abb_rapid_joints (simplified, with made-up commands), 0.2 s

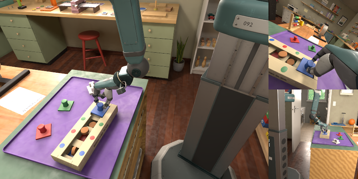R joints 64 78 110 -56 20, 293 -414 76, 28 -9 -96, 17 -98 14, 9, tips 15 29 124, 15 62 126, 6 44 69. Torso joints 877. Base. Camera 597 4 568, -60 -48 -64, -61 80 -2
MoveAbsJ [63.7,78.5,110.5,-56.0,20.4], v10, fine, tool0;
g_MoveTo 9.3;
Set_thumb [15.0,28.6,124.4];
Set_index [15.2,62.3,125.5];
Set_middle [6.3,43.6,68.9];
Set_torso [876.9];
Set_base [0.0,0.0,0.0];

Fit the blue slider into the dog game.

MoveAbsJ [63.9,77.3,109.7,-50.6,20.3], v150, fine, tool0;
g_MoveTo 0.0;
Set_thumb [15.6,32.8,123.6];
Set_index [16.3,59.1,124.7];
Set_middle [6.2,43.6,69.3];
